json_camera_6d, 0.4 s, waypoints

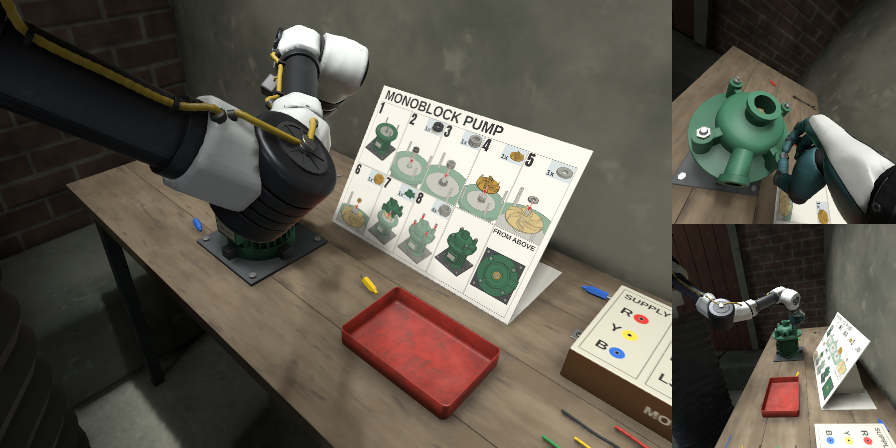R -71 -119 882, -6 82 56, -50 -51 70, 1, tips 18 35 105, 19 58 108, 7 44 64, -10 41 57, -21 41 52. Base. Camera 592, -1 -82 -57
{"arm": {"position": [-0.071, -0.119, 0.882], "rotation": [-0.863, 0.237, -0.446, -0.501, -0.514, 0.696], "gripper": 0.001, "thumb": [0.018, 0.035, 0.105], "index": [0.019, 0.058, 0.108], "middle": [0.007, 0.044, 0.064], "ring": [-0.010, 0.041, 0.057], "little": [-0.021, 0.041, 0.052]}, "base": [0.000, 0.000, 0.000]}

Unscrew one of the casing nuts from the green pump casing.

{"arm": {"position": [-0.073, -0.120, 0.884], "rotation": [-0.619, 0.409, -0.671, -0.782, -0.402, 0.476], "gripper": 0.000, "thumb": [0.019, 0.043, 0.102], "index": [0.020, 0.049, 0.103], "middle": [0.007, 0.045, 0.063], "ring": [-0.011, 0.042, 0.056], "little": [-0.022, 0.042, 0.051]}, "base": [0.000, 0.000, 0.000]}
